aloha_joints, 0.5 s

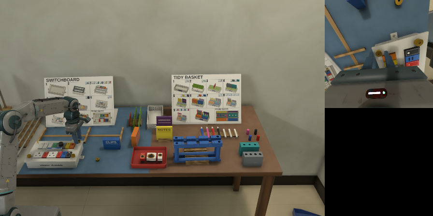R joints -98 35 -30 83 18 67 75, 177 557 75, 1 0 -100, -16 -99 0, 32. Torso joints 320. Base. Camera 726 -670 1064, -6 84 -54, 100 6 -2
[-1.706, 0.611, -0.522, 1.445, 0.313, 1.163, 1.304, 0.29, 0.320, 0.000, 0.000, 0.000]

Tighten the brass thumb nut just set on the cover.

[-1.528, 0.575, -0.247, 1.440, 0.139, 1.143, 0.186, 0.29, 0.320, 0.000, 0.000, 0.000]
